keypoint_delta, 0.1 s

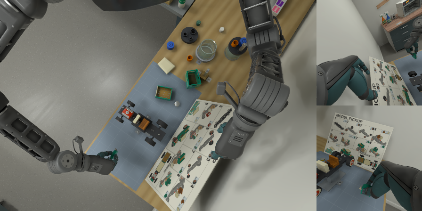R -182 922 -48, 18 94 29, 85 0 -52, 0, tips 15 35 124, 16 57 126, 6 44 68, -10 41 60. L 173 633 4, 0 100 0, 32 0 95, 35, tips 15 -12 124, 15 -81 125, 7 -44 74, -10 -40 66. Base. Camera 1040, 1 99 17, 100 -1 0

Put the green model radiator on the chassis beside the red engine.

R505464539504501497497501502t501512496i502488496m500500498r500501498 L500500500502500505499500497t500500500i500500500m500500499r500500500 B500500500
